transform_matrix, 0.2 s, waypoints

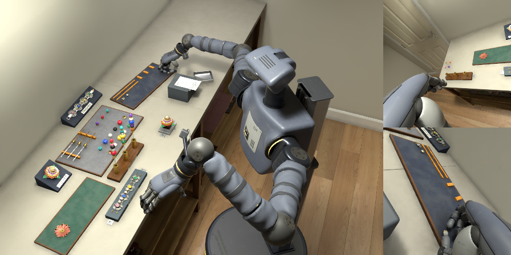R 267 -777 12, 3 -1 -100, 97 -24 3, 7, tips 18 31 106, 18 63 108, 6 44 74, -10 40 66, -22 39 59. L 531 300 374, 0 0 -100, -100 0 0, 96, tips 15 12 123, 21 -106 124, 4 -106 125, -13 -107 122, -28 -104 102. Base. Camera 676 1073 1420, -20 -69 -69, -96 27 1
right matrix: 0.241 0.970 0.033 0.267 0.970 -0.241 -0.010 -0.777 -0.002 0.035 -0.999 0.012; gripper: 0.007; thumb: 0.018 0.031 0.106; index: 0.018 0.063 0.108; middle: 0.006 0.044 0.074; ring: -0.010 0.040 0.066; little: -0.022 0.039 0.059
left matrix: 0.000 -1.000 -0.001 0.531 -1.000 0.000 -0.001 0.300 0.001 0.001 -1.000 0.374; gripper: 0.096; thumb: 0.015 0.012 0.123; index: 0.021 -0.106 0.124; middle: 0.004 -0.106 0.125; ring: -0.013 -0.107 0.122; little: -0.028 -0.104 0.102
base: 0.000 0.000 0.000

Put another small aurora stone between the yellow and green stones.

right matrix: 0.241 0.970 0.033 0.267 0.970 -0.241 -0.010 -0.777 -0.002 0.035 -0.999 0.010; thumb: 0.018 0.031 0.107; little: -0.021 0.039 0.059
left matrix: 0.000 -1.000 -0.001 0.531 -1.000 0.000 -0.001 0.301 0.001 0.001 -1.000 0.374
